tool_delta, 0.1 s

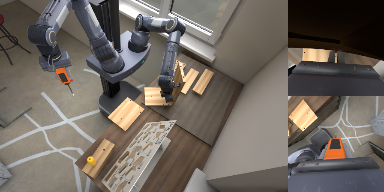R -330 614 481, 0 100 0, -93 0 -38, 42. L 254 888 541, 33 94 4, 10 1 -99, 6. Base. Camera 970, 8 84 53, 100 -9 0

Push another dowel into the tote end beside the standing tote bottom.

R500500499500500500490 L502505513499502500494 B500500500
